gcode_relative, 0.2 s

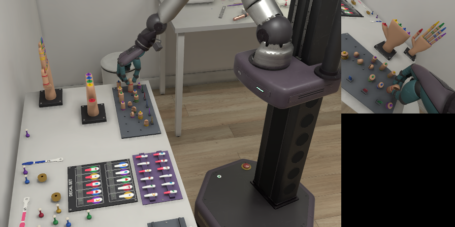R 455 -310 819, 0 0 -100, 99 -13 0, 12, tips 15 31 125, 24 57 126, 6 58 126, -10 40 66, -22 39 60. Base. Camera 923 954 1629, -37 -72 -58, -89 45 1

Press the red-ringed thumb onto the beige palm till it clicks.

G91 G1 X0.0 Y0.0 Z0.0 A0.0 B0.0 C0.0 S0.0
M100 (thumb) 1.0 6.1 -2.4
M100 (index) -0.2 -2.1 -1.0
M100 (middle) 0.0 -2.7 -0.7
M100 (ring) 0.1 0.1 -2.6
M100 (little) 0.7 0.0 -3.1
